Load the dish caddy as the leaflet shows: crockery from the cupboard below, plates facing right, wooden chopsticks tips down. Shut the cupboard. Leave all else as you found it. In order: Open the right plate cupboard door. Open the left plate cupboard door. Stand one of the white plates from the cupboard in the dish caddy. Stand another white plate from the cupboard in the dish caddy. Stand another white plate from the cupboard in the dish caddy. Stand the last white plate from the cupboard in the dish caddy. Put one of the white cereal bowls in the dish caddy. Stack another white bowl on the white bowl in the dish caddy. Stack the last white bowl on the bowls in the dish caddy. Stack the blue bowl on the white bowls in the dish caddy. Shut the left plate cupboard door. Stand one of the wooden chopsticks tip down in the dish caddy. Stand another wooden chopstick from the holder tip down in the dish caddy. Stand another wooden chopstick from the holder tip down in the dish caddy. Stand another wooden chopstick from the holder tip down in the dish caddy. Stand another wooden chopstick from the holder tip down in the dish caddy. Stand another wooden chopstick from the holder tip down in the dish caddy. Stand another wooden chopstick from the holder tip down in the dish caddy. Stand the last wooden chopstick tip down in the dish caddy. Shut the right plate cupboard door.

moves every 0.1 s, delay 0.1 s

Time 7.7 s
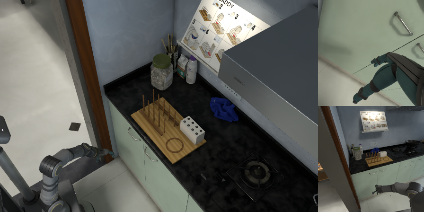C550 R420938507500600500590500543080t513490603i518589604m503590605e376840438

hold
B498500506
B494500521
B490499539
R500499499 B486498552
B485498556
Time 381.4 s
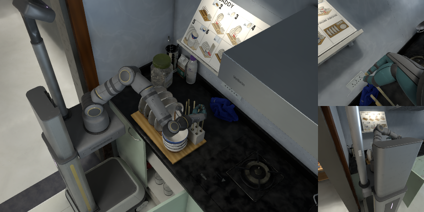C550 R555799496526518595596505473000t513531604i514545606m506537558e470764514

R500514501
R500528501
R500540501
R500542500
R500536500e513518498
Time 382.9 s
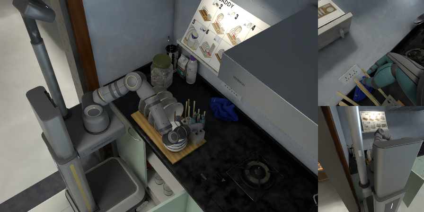C550 R555817496526518595596505473006t513526605i513551606m506537559e476772513

R500498500i500498500
R499486496i500497500
R496473491
R490461484i500499500m500500501
R484458479
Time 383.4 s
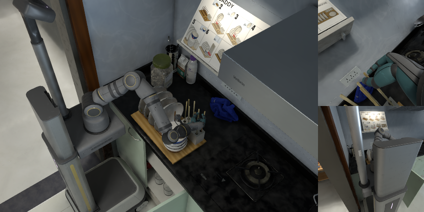C550 R554812495526518595596505473005t513526605i513552606m506537562e475770513

R486469483
R491483490
hold
hold
hold
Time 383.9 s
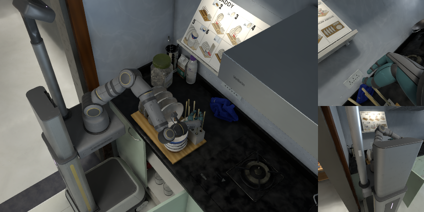C550 R550802489526518595596506473005t513526605i513552606m506537562e471765511

hold
B495499500
B487497500
B476494499
B466491499
B457489499
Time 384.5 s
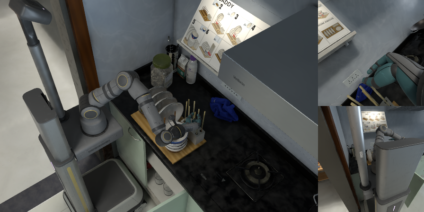C550 R547802486526518595596505473005t513526605i513552606m506537562e468765507

R499499499 B450488499
B443486499
B437485499
B433484499
B431483499
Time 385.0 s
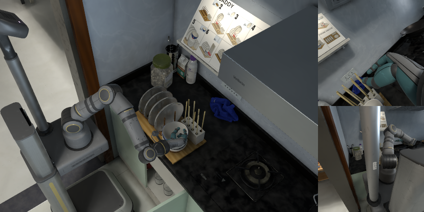C550 R527802462526518595596505472005t513526605i513552606m506537562e450765485

B430483499
B431483498
B433483498
B436484499
B441486499
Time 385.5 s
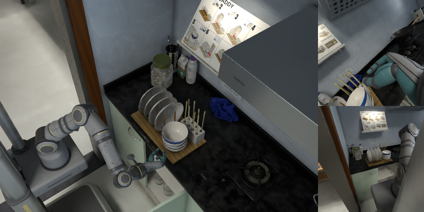C550 R503802433527518595596505472005t513526605i513552606m506537562e427765457

B448488499
B455489499
B464491499
B473493499
B484496500
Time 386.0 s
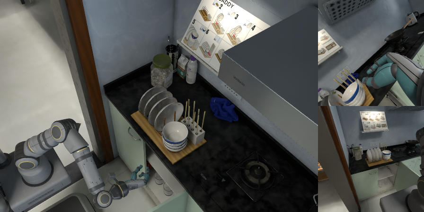C550 R488802415527517595596505471005t513526605i513552606m506537562e409765437

hold
hold
hold
hold
R498500500499499500500t500501500i500499500
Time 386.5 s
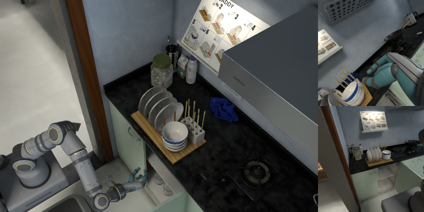C550 R486802412527518595596505472005t513526605i513552606m506537562e407765434

R491502504493496502500
R482505507487492505500
R475507508482489506500t500505499i501495499m500500499
R473510506480487506500t500503500i501497500m499500500
R473513503480486505500t500505499i501495499
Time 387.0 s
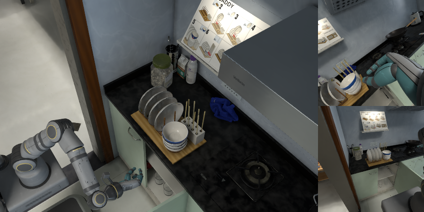C550 R479804414518532593598506479001t513529604i513549605m506537562e405763436

R475515500481485504500t500501500i500499500
R477518497481485504500t500503499i500497499
R481520494481484503500t501507497i501493497m500500498e508510502
R484523491482483503500t500503500i500497500m501500500
R488526488482482502500
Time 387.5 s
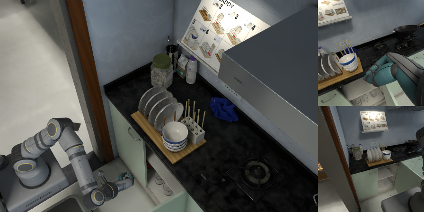C550 R469813413497558582600508498000t513534603i514544604m505537561e405763438

R491529486483481501500i500499501m500500501
R494532483484481499500t499503500i500497500
R498535481485481498500t500503499i501497499e514518482
R501537479486480497500t501512495i502488495m500500498e512517478
R504538479487480496500t502515494i503485493m500500497e512519476
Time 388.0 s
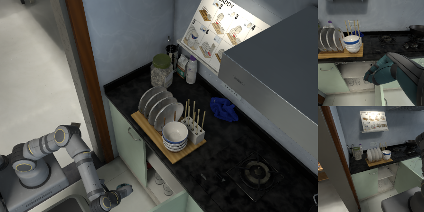C550 R465826405477575562597510523000t513534604i514544605m505537562e411771434

R507539478487480495500t501506498i501494498e513524477
R510540478488480493500t500502499i500498499m500500497e514530478
R512541479489480492500i501498499
R514543480490480490500m500500497
R516544480490481489500m500500499
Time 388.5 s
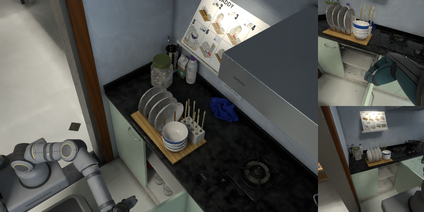C550 R468843395469586540587509549000t512535604i514544605m505537558e417781424

R518544481491481487500
R519544482491482485500
R520545483491483484500
R520546484492484483500
R520546485492486482500
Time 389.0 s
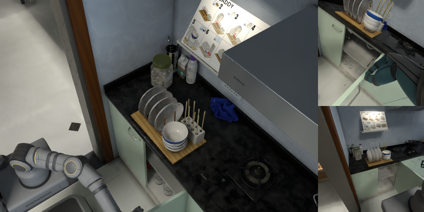C550 R475861388477595522573502568000t512535604i515544605m505537557e419796414

R520546486492487481500
R518547489492489481500
R514549492493491483500
R507552500496495488500
R499552508e496529503
